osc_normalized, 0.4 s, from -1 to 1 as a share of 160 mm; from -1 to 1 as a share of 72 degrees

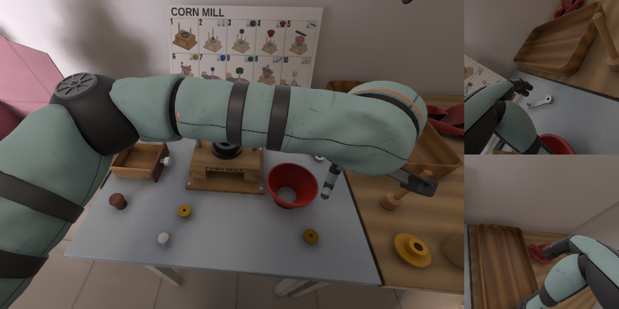R 600 -278 344, 0 0 -100, 54 -84 0, 81, tips 13 -10 103, 18 89 104, 3 90 105. L 464 -185 96, 0 0 -100, -91 42 0, 81, tips 13 31 91, 17 -110 91, 4 -109 92. Base. Camera 234 -1 405, 65 1 -76, 1 -100 0

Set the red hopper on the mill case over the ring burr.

[0.000, 0.000, 0.000, 0.000, 0.000, 0.000, -1.00, 0.000, 0.000, 0.000, 0.000, 0.000, 0.000, 0.000, 0.000, 0.000, -0.012, 0.108, 0.028, 0.001, 0.001, 0.035, -1.00, -0.001, -0.037, 0.024, 0.000, 0.042, 0.029, 0.001, 0.023, 0.017, 0.000, 0.000, 0.000]
